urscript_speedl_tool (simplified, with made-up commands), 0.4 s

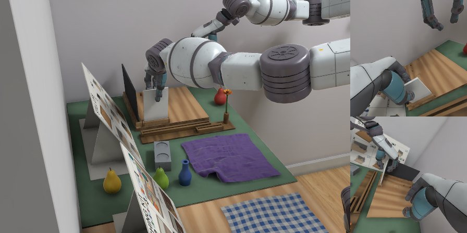R 118 576 1425, 0 100 1, -99 0 10, 22, tips 22 37 154, 30 79 155, 6 79 155. L -68 655 1264, -4 100 7, 35 8 -93, 23, tips 22 -36 154, 30 -80 155, 6 -79 154. Base. Camera 807, 0 51 86, 100 -1 0

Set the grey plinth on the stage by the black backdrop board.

right: speedl(in_tool([0.081, 0.025, 0.001, -0.05, -0.07, -0.02]), a=5)
right: rq_move(183)
right: set_thumb([0.000, -0.019, 0.000])
right: set_index([0.000, 0.019, 0.000])
right: set_middle([0.000, 0.019, 0.000])
left: speedl(in_tool([-0.002, 0.006, -0.080, 0.00, 0.00, 0.00]), a=5)
left: rq_move(205)
left: set_thumb([0.000, 0.000, 0.000])
left: set_index([0.000, 0.000, 0.000])
left: set_middle([0.000, 0.000, 0.000])
set_base([0.000, 0.000, 0.000])
